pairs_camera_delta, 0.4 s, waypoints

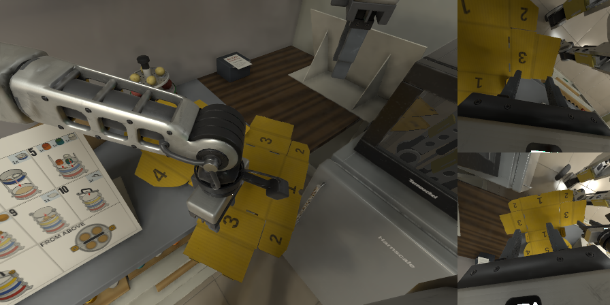R 186 -151 339, 0 64 77, -35 72 -60, 50. L -13 117 397, 0 64 77, -49 67 -56, 50. Base. Head -10 50. Camera 517, 0 -64 -77

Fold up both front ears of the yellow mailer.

R: position x=+20 y=+28 z=+139 rotation rx=-1.1 ry=-0.1 rz=+1.2 | L: position x=+61 y=+27 z=+8 rotation rx=+1.3 ry=-0.6 rz=-2.3 grip=+1 | base forward=+0 left=+0 turn_left=+0.0 | head pan=-0.1 tilt=+0.0
